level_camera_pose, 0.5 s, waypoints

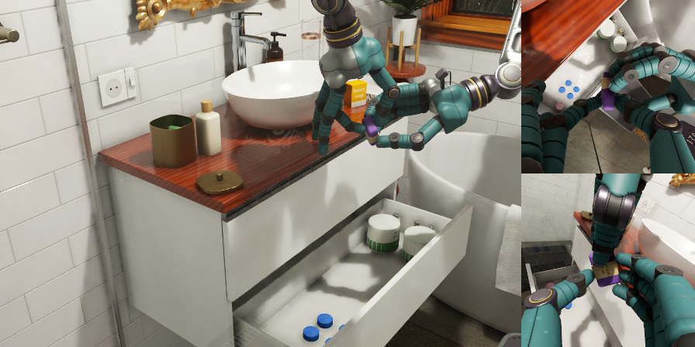R 296 542 1363, -94 32 -9, -21 -38 90, 49, tips 0 -42 231, 37 26 235, 0 35 235, -37 21 233. L 259 508 1328, 31 93 17, 94 -33 8, 21, tips 0 27 231, 37 -133 229, 0 -23 233, -37 -133 228. Camera 1104, -1 44 90, 100 3 0
R574636591406532491479462590049t500500500i500500500m500500500r500500500 L565627582531593517594467508021t500500500i500500500m500500500r500500500

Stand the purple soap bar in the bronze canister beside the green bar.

R574636591406532491479462590060t500492500i500509500m500507500r500510501 L565627582531593517594467508007t500491497i500509504m500515494r500508504
